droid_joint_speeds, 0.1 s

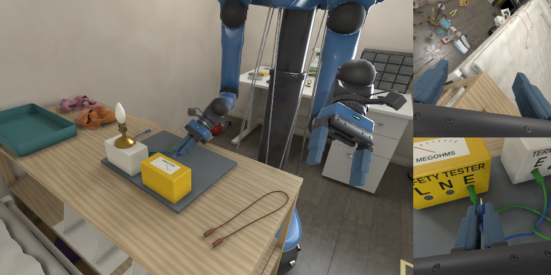R joints -23 -10 116 145 69 35, 504 -162 92, 73 -27 -63, -23 -96 15, 11. L joints 15 22 120 5 -90 -150, 634 346 314, 78 13 -62, 47 -76 44, 94. Torso joints 662. Base. Camera 1088 355 590, -72 -49 -49, -58 82 2

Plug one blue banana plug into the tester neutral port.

[-0.07, 0.19, -0.36, 0.22, -0.36, -0.40, 1.00, 0.00, 0.00, -0.01, 0.00, 0.00, 0.00, 0.00, 0.000, 0.000, 0.000, 0.00]
